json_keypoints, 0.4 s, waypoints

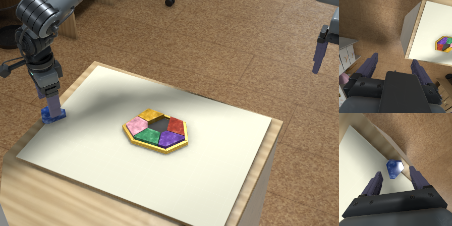R 480 -665 61, 0 0 -100, -54 -84 0, 74. L 389 15 340, 0 0 -100, 0 -100 0, 94. Camera 1213 38 955, -65 -31 -69, -44 90 0
{"right": {"points": [480.3, -665.8, 181.4, 505.8, -625.8, 61.5, 455.0, -704.9, 61.2]}, "left": {"points": [389.3, 14.5, 460.1, 389.4, -42.3, 340.0, 389.3, 71.7, 340.2]}}

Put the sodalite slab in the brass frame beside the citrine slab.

{"right": {"points": [481.7, -665.2, 156.2, 507.4, -625.7, 36.2, 456.5, -704.8, 36.2]}, "left": {"points": [389.4, 14.4, 460.0, 389.4, -42.5, 340.0, 389.3, 71.5, 340.1]}}
